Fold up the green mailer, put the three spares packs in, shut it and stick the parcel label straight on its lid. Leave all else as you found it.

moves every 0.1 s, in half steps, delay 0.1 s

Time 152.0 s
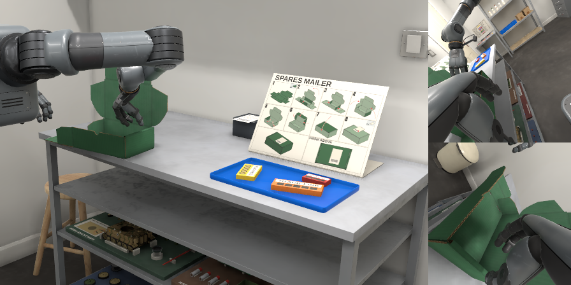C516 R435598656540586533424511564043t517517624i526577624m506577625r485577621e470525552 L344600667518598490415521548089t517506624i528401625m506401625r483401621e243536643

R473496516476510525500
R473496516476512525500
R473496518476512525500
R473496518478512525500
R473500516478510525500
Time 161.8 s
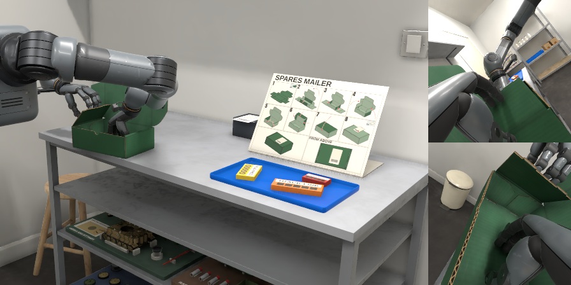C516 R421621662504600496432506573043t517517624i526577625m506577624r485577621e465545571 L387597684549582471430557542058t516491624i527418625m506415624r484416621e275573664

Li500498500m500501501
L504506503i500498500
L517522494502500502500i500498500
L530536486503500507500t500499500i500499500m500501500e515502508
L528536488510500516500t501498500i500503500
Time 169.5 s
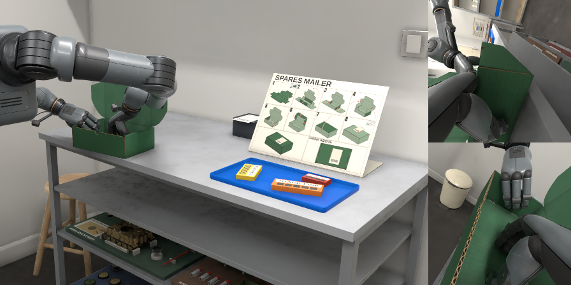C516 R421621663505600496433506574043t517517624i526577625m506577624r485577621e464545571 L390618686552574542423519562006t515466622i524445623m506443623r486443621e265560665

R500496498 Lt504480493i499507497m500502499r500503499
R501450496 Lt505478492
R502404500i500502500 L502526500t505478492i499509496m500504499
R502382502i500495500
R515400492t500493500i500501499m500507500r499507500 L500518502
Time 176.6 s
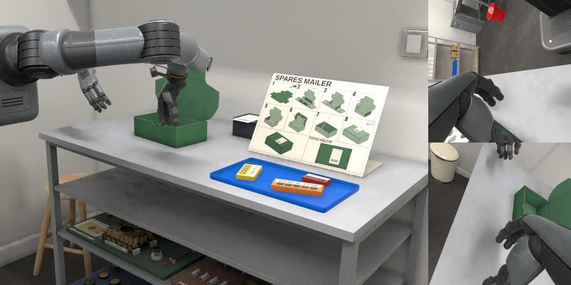C516 R468591631515597481457524587062t516507624i527586625m506586624r484586621e469521535 L399590691551582524480484597063t517493623i527414625m506414625r484414621e288545683

hold
L501498496
L501498496
hold
hold
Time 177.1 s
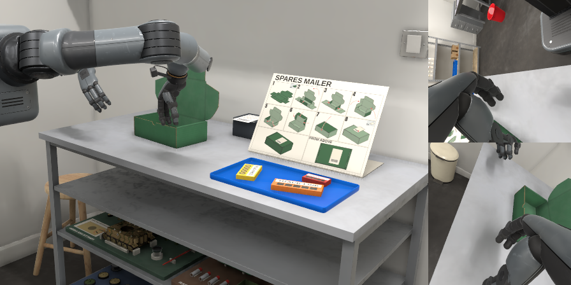C516 R468591631515597481457524587062t516507624i527586625m506586624r484586621e469521535 L400590691551582524480484597063t517493623i527414625m506414625r484414621e288545683

L498498500
R500492500e500492500 L498490500e500490500
R500478500e500478500 L500478500e500478500
R500466500e500464500 L500466500e500464500
R500456500e500456500 L500456500e500456500
R498446500e500452500 L500448500e500452500
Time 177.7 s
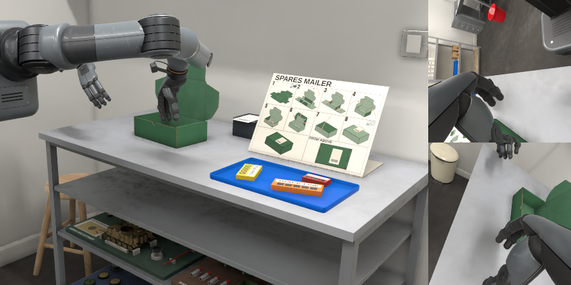C516 R468586631515597481457524587062t516507624i527586625m506586624r484586621e469517535 L400585691551582524480484597063t517493623i527414625m506414625r484414621e288540683

R498444500e500452498 L500446500e500452500
R500448500e500452500 L500448500e500452500
R500454498e500454500 L500452500e500454500
R500456500e500456500 L500456500e500456500
R500458500e500456500 L500458500e500456500
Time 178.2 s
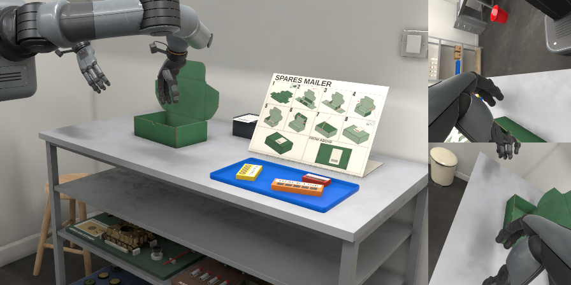C516 R468572631515597481457524587062t516507624i527586625m506586624r484586621e469504535 L399571691551582524480484597063t517493623i527414625m506414625r484414621e288527683

R500458500e500456500 L500456500e500456500
R500456500e500456500 L500456500e500456500
R500454500e500456500 L500456500e500456500
R500456500e500456500 L500456500e500456500
R500458500e500458500 L500458500e500458500
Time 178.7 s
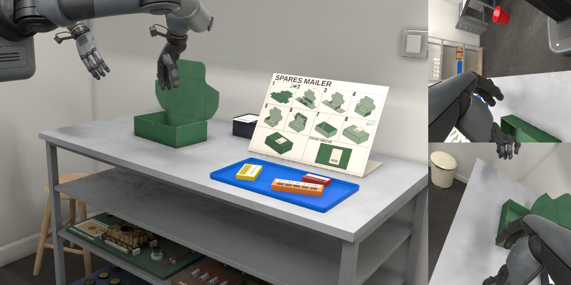C516 R468560631515597481457524587062t516507624i527586625m506586624r484586621e469492535 L400559691551582524480484597063t517493623i527414625m506414625r484414621e288515683

R500466500e500460500 L500464500e500462500
R500474500e500466502 L500474500e500466500
Re500482500 L500488500e500482500
hold
hold
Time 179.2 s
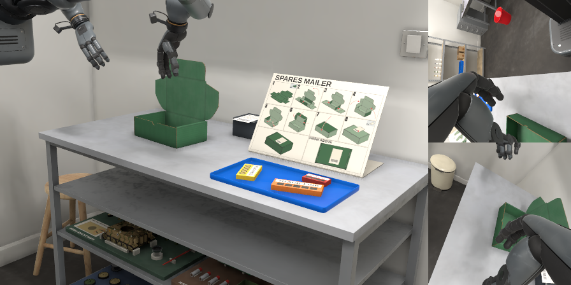C516 R468552631515597481457523587062t516507624i527586625m506586624r484586621e469483536 L399551691551582524480484597063t517493623i527414625m506414625r484414621e288506683

hold
hold
hold
B501500504
B502500511
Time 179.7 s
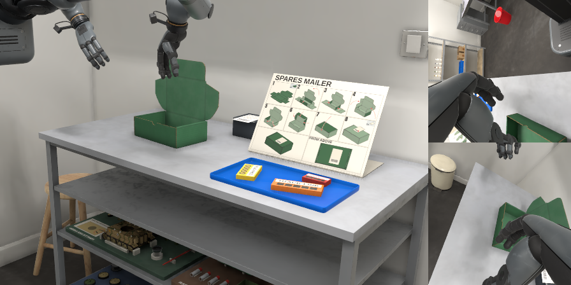C516 R468552631515597481457524587062t516507624i527586625m506586624r484586621e469483536 L400551691551582524480484597063t517493623i527414625m506414625r484414621e288506683

L500500500 B504500521
L498500502 B507500530
R497500504 B509500539
L497502504 B510500546
B511501553
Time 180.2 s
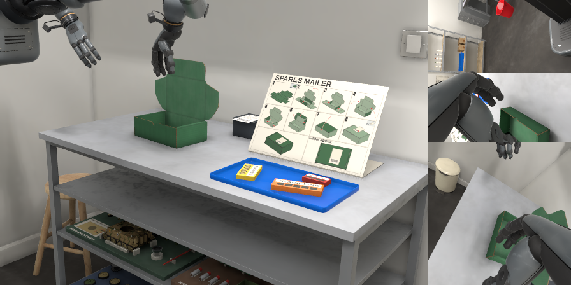C516 R462552647517597483448523582062t516507624i527586625m506586624r484586621e473483549 L388551699548582530470484594063t517493623i527414625m506414625r484414621e279506680

R498498502 B513501559
L498498500 B514501565
B515501570
L498500502 B516501574
B517501578
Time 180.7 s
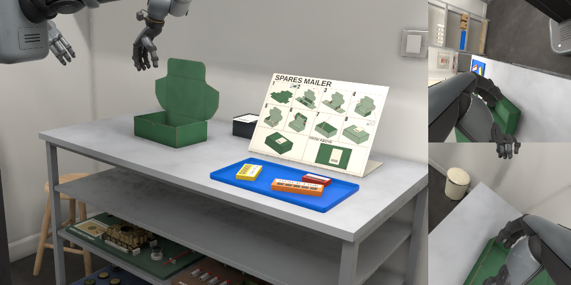C516 R443552680520597487430524567062t516507624i527586625m506586624r484586621e476483586 L358551712540582540448484584063t517493623i527414625m506414625r484414621e258506668

B518501580
L498500500 B518501581
B517502581
L498500498 B517502580
B517502578
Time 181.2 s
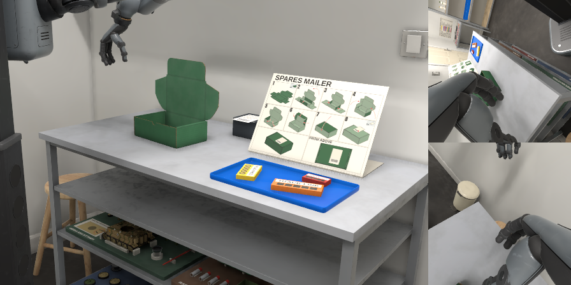C516 R408552714523597494413524543062t516507624i527586625m506586624r484586621e468483634 L317552719526582550425484564063t517493623i527414625m506414625r484414621e235506647

B516502574
B515501570
B514501566
B513501560
B511501554
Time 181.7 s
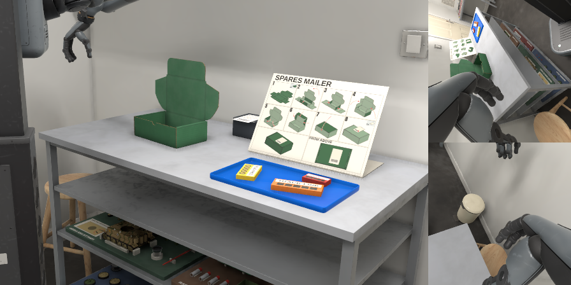C516 R370552733524597500404524518062t516507624i527586625m506586624r484586621e449483674 L280552714511582556411484542063t517493623i527414625m506414625r484414621e221506622

L502498500 B510501547
B508501540
B506501531
R504500499 B504501521
L504498499 B503501513
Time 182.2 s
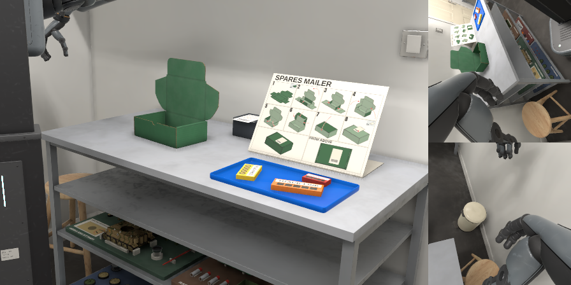C516 R346552740524597504403524503062t516507624i527586625m506586624r484586621e432483694 L261551707503582557405484528063t517493623i527414625m506414625r484414621e216506605

hold
R504500501 L504500501
hold
hold
hold
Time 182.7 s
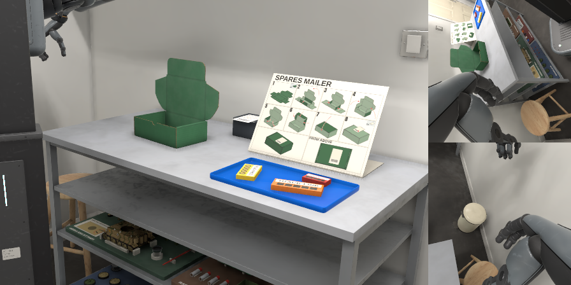C516 R345552740524597504403524502062t516507624i527586625m506586624r484586621e430483697 L261551706502582557405484527063t517493623i527414625m506414625r484414621e216506604

B500500500
B494500493
B483500479
R507498497 L507498497 B469501463
B458502453
B449502444
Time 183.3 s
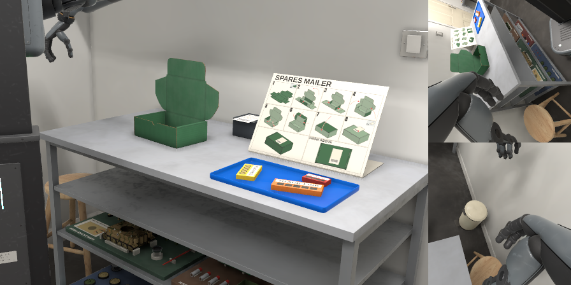C516 R357553735525597502403524509062t516507624i527586625m506586624r484586621e439483684 L270553707507583556407485534063t517493623i527414625m506414625r484414621e219506606

R506494487 L506492489 B446502439
B446502438
B450502441
B459501450
R497502506 B470501463
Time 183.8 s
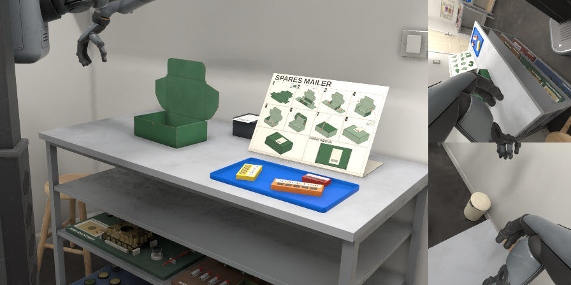C516 R397552699524597498408523531062t516507624i527586625m506586624r484586621e465483633 L306551692519582554417484554063t517493623i527414625m506414625r484414621e232506608

L497502506 B483500480
R495502507 L495504505 B496500493
L491506509 B505500491
L493506509 B511500476
L501502506 B516499460
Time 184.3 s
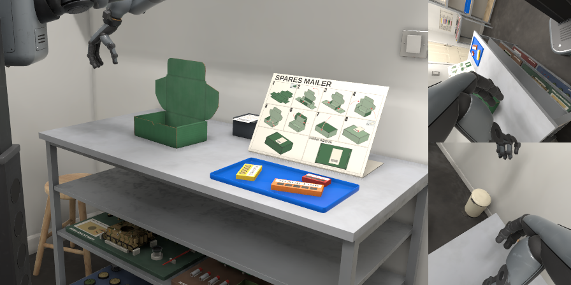C516 R407552688524597496410523537062t516507624i527586625m506586624r484586621e470483617 L315551688523582552421484560063t517493623i527414625m506414625r484414621e236506609

L510498500 B520499447
R512502498 B523498439
L506500501 B527498433
B530497427
L499502504 B532497424
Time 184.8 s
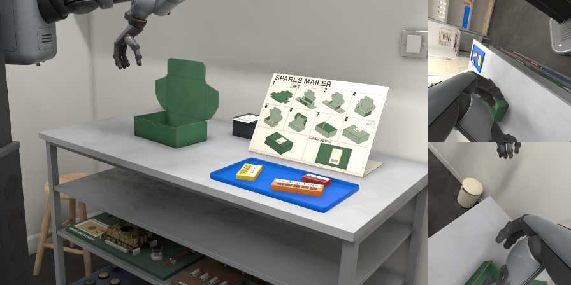C516 R432552687522597491419524553062t516507624i527586625m506586624r484586621e480483606 L342551704532582547434484573063t517493623i527414625m506414625r484414621e249506641

B533497422
B533497422
B532497422
R501498496 B532497425
B530497432
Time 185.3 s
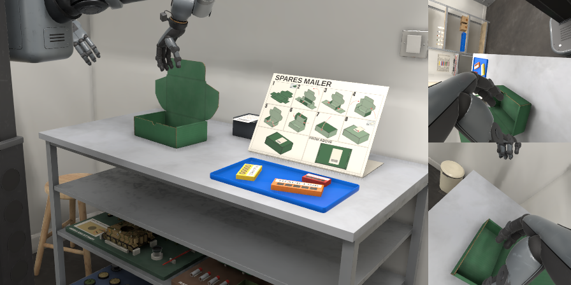C516 R469553678519597485437524574062t516507624i527586625m506586624r484586621e492483585 L388552720544582536458484589063t517493623i527414625m506414625r484414621e281506686

B527497438
B523498447
L496498497 B519498459
R496498497 B514499470
L494498499 B509499479
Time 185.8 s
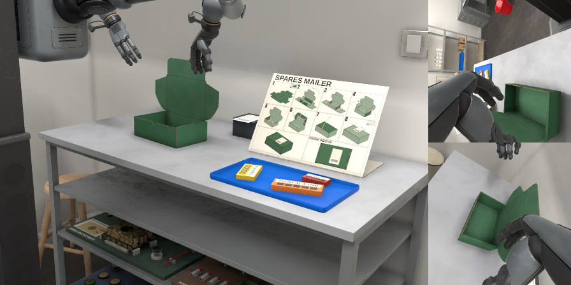C516 R495553663515597481455524586062t516507624i527586625m506586624r484586621e496483568 L425552722551583525479484596063t517493623i527414625m506414625r484414621e313506712

R494498501 B504499490
L494498501
hold
R498498500
hold
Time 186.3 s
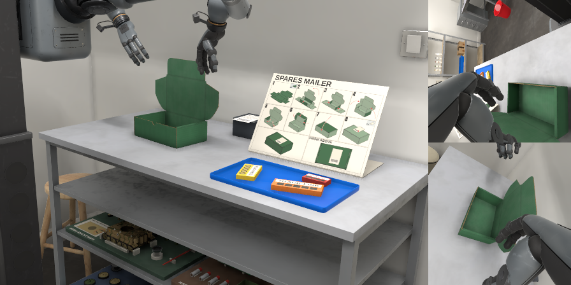C516 R498552660514597481459524588062t516507624i527586625m506586624r484586621e497483565 L431551722552582523482484597063t517493623i527414625m506414625r484414621e319506716

R502500500
hold
hold
hold
R544500503504508503500 B500500500
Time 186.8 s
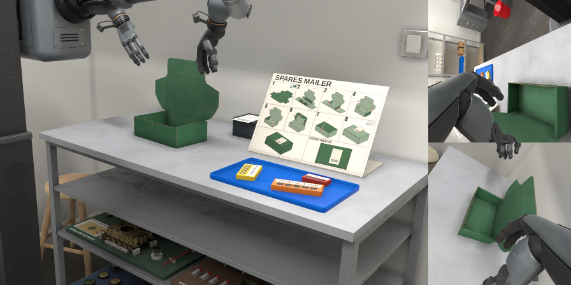C516 R498552660514597481459524588062t516507624i527586625m506586624r484586621e497483565 L431551722552582523482484597063t517493623i527414625m506414625r484414621e319506716

R590500504508514503500
R611500503509516505500
R605500500509516505500
R591500486510518503500
R574500469510518501500t500497500i500503500m500503500r500503500
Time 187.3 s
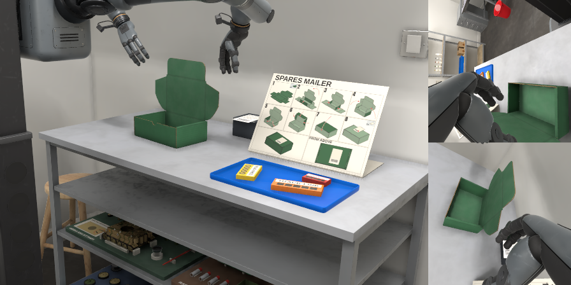C516 R519552661508599485468517593062t516507624i527586625m506586624r484586621e498486566 L431551721552582523482484597063t517493623i527414625m506414625r484414621e319506716

R555498446512516502500t500495500i501506500m500506500r499506500
R538498425510516503500
R521500404510516503500
R507500390509516505500
R500506383509516505500
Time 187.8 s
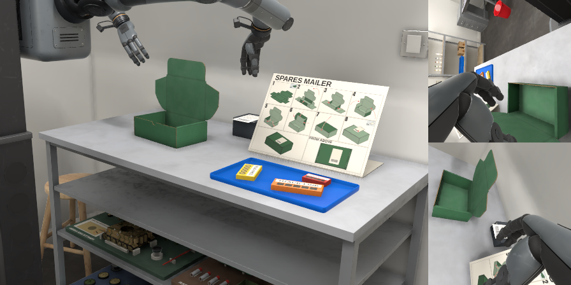C516 R532552645504600494483507598072t516502624i528592625m506592624r483592621e494485552 L431551722552582523482484597063t517493623i527414625m506414625r484414621e319506716

R502512383509516505500
R513526389506518503500
R529540399502520502500
R546556410500522502500
R557568416500522502500
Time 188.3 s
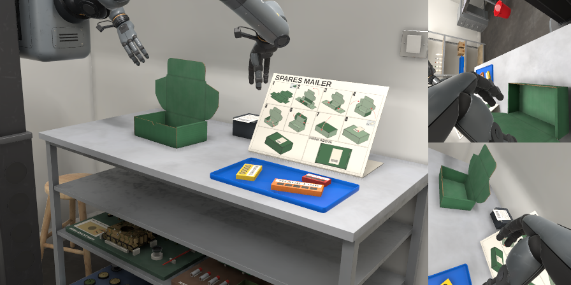C516 R535557615500600500499500600073t516502624i528592625m506592624r483592621e482476534 L431551721552582523482484597063t517493623i527414625m506414625r484414621e319506716

R563572419500522500500
R563572420500522500500
R561574420498522500500
R561574418498522498500
R563572420500520498500e518544517
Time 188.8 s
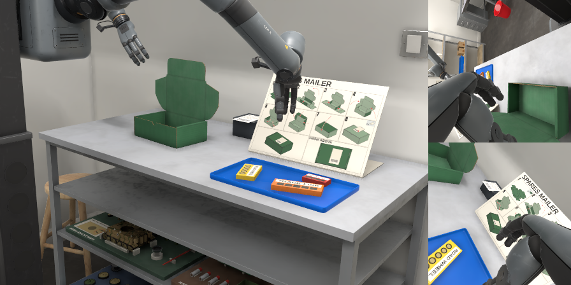C516 R551576592499600500520500598073t516502624i528592625m506592624r483592621e484482534 L431551722552582523482484597063t517493623i527414625m506414625r484414621e319506716

R558568426500520500500e519552519
R537540457498512498500
R512516486
hold
R497498504500500500500
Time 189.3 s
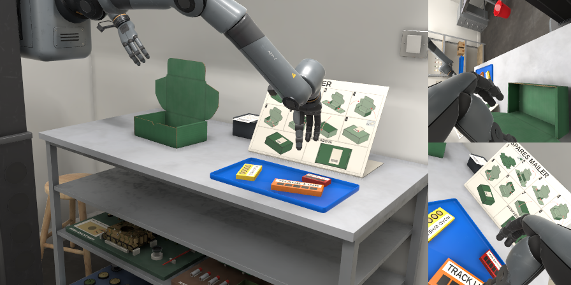C516 R563590577500600500533500595073t516502624i528592625m506592624r483592621e487492537 L431551721552582523482484597063t517493623i527414625m506414625r484414621e319506716

hold
hold
R500536500
R500570500
R498586502
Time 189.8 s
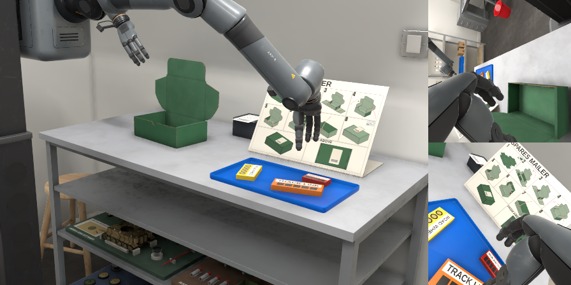C516 R563592578500600500533500595073t516502624i528592625m506592624r483592621e488494538 L431551721552582523482484597063t517493623i527414625m506414625r484414621e319506716

R500580502
R500550500
R500516500
hold
hold
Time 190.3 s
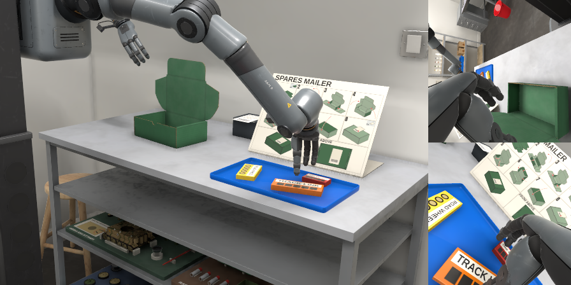C516 R563608578500600500533500595073t516502624i528592625m506592624r483592621e489507542 L431551722552582523482484597063t517493623i527414625m506414625r484414621e319506716

hold
hold
R500498498
hold
R500498500
